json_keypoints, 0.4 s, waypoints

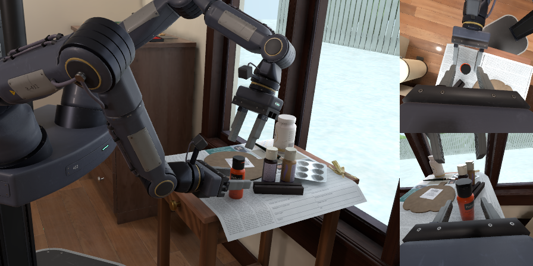R 550 35 52, 62 75 -24, 77 -63 0, 65. L 554 42 150, -24 -35 -91, -83 56 0, 47. Camera 701 -828 484, -26 90 -34, 95 29 5
{"right": {"points": [475.8, -54.8, 81.3, 516.7, 62.3, 52.5, 582.5, 8.4, 52.4]}, "left": {"points": [583.1, 83.8, 259.1, 526.2, 61.0, 150.5, 582.1, 23.1, 150.2]}}

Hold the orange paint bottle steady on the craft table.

{"right": {"points": [480.5, -48.7, 79.1, 521.7, 68.2, 50.4, 587.3, 14.2, 50.3]}, "left": {"points": [582.8, 84.6, 256.6, 526.5, 61.9, 147.7, 581.9, 23.6, 147.9]}}
